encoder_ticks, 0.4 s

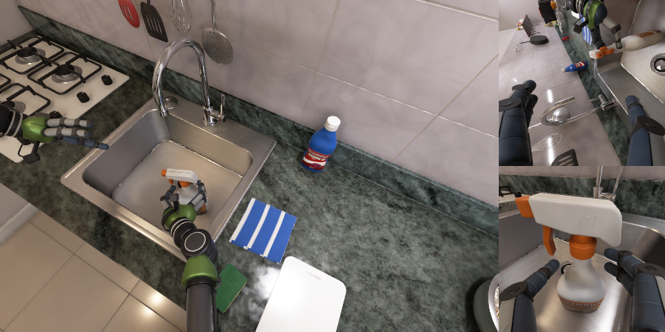R joints -37 28 44 81 -34 6, 644 263 18, 81 47 -35, 54 -84 11, 66, tips 0 -42 146, 12 40 147, -12 41 147. L joints 46 29 79 40 -102 -107, 585 464 199, 48 -84 -26, 17 38 -91, 126, tips 0 75 145, 12 -74 146, -12 -74 147. Torso joints 726. Camera 427 -45 694, 49 22 -85, 48 -87 5
1625,2370,2550,2965,1660,2117,66,0,-42,146,12,40,147,-12,41,147,2577,2382,2950,2498,890,832,126,0,75,145,12,-74,146,-12,-74,147,726

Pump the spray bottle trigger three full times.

1626,2369,2551,2965,1660,2118,90,0,-55,145,12,53,146,-12,54,146,2576,2381,2951,2498,889,832,126,0,75,145,12,-74,146,-12,-74,147,726
